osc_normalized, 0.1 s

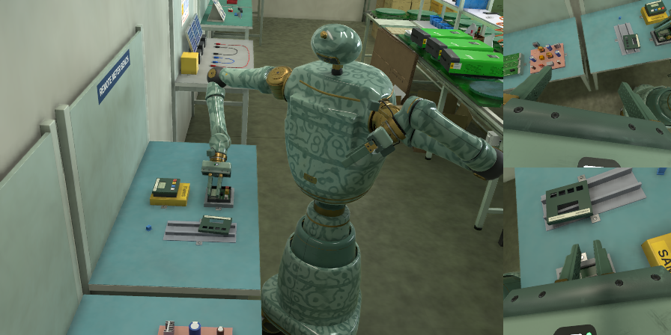R 370 -284 812, 56 46 -68, 64 -77 0, 22. L 408 303 1201, 51 -53 -67, -85 -44 -30, 110. Base. Camera 1420 914 1774, -64 -61 -47, -71 70 5

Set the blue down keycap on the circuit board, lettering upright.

[0.148, -0.022, -0.003, 0.005, 0.001, -0.056, 0.55, 0.000, 0.000, 0.000, 0.000, 0.000, 0.000, -1.00, 0.000, 0.000, 0.000]
